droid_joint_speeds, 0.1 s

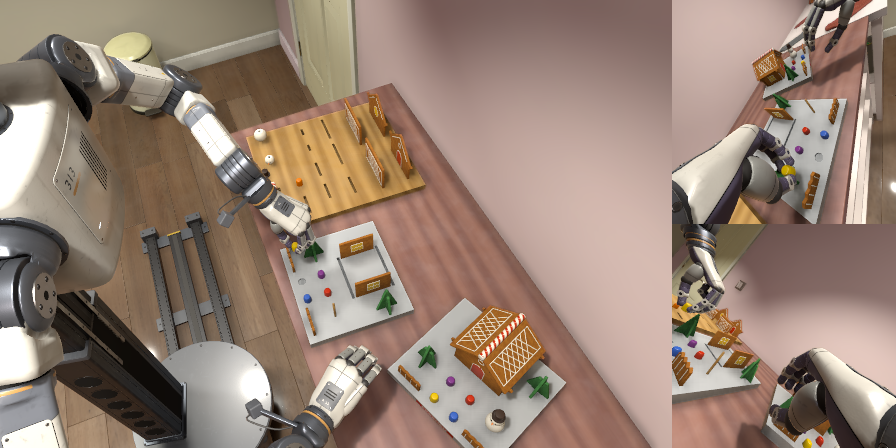R joints -3 51 -26 95 -27 25 66, 490 -228 111, 46 49 -74, 52 53 67, 30, tips 15 24 124, 21 69 126, 4 69 125, -12 70 122, -27 72 109. L joints 26 41 -64 122 18 -65 41, 409 74 104, 0 0 -100, -85 52 0, 10, tips 15 -33 125, 24 -57 125, 6 -58 125, -10 -41 58, -22 -41 52. Torso joints 891. Base. Camera 463 -589 1070, 4 59 -81, 98 -16 -7

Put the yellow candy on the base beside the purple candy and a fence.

[-0.01, 0.00, 0.00, 0.02, 0.00, -0.02, 0.00, 0.69, 0.000, 0.000, 0.000, 0.000, 0.000, 0.000, 0.000, 0.000, 0.000, 0.000, 0.000, 0.000, 0.000, 0.000, 0.000, -0.09, -0.30, -0.20, -0.43, -0.33, 0.21, 0.11, 1.00, 0.000, 0.000, 0.000, 0.000, 0.000, 0.000, 0.000, 0.000, 0.000, 0.000, 0.000, 0.000, 0.000, 0.000, 0.000, 0.000, 0.000, 0.000, 0.00]
